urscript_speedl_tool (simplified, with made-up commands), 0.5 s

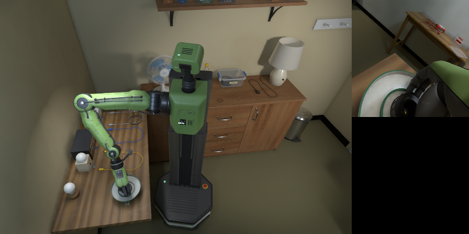R -271 1061 569, 1 100 0, 33 0 -94, 59, tips 13 9 124, 24 83 125, 6 83 125, -10 40 63. Base. Camera 1120, 0 68 73, 100 0 0

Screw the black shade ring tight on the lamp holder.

speedl(in_tool([-0.004, -0.005, -0.006, -0.05, -0.19, -1.90]), a=5)
rq_move(108)
set_thumb([0.004, 0.011, 0.002])
set_index([0.000, -0.008, 0.002])
set_middle([0.002, -0.007, 0.002])
set_ring([0.000, 0.000, 0.008])
set_base([0.000, 0.000, 0.000])
